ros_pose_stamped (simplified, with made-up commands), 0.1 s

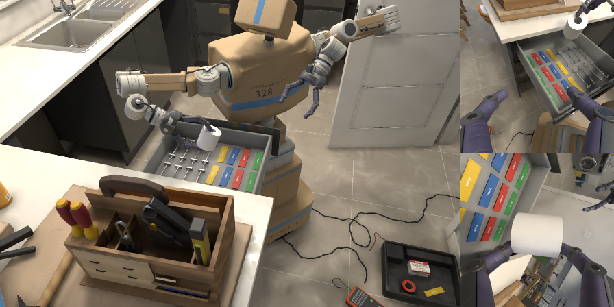R 279 -419 1006, 47 71 -52, 2 58 82, 61, tips 0 -40 146, 0 37 147. L 330 -86 1032, 16 -75 -64, -94 -31 12, 90, tips 0 54 146, 0 -53 147. Camera 1066 -711 1738, -64 32 -70, 48 88 -4
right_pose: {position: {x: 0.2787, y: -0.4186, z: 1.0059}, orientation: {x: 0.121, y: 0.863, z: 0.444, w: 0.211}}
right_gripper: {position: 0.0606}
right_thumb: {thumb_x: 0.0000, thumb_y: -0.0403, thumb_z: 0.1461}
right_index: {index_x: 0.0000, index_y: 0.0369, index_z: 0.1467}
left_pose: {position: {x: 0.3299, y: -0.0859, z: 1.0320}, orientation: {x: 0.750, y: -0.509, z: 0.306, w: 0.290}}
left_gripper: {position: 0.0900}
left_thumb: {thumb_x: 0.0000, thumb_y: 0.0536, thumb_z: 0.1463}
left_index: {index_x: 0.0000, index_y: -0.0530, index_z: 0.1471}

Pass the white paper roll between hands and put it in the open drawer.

right_pose: {position: {x: 0.2882, y: -0.3602, z: 0.9951}, orientation: {x: 0.114, y: 0.840, z: 0.503, w: 0.167}}
right_gripper: {position: 0.0458}
right_thumb: {thumb_x: 0.0000, thumb_y: -0.0306, thumb_z: 0.1451}
right_index: {index_x: 0.0000, index_y: 0.0224, index_z: 0.1446}
left_pose: {position: {x: 0.3125, y: -0.1201, z: 1.0414}, orientation: {x: 0.694, y: -0.553, z: 0.335, w: 0.317}}
left_gripper: {position: 0.0902}
left_thumb: {thumb_x: 0.0000, thumb_y: 0.0543, thumb_z: 0.1462}
left_index: {index_x: 0.0000, index_y: -0.0533, index_z: 0.1471}
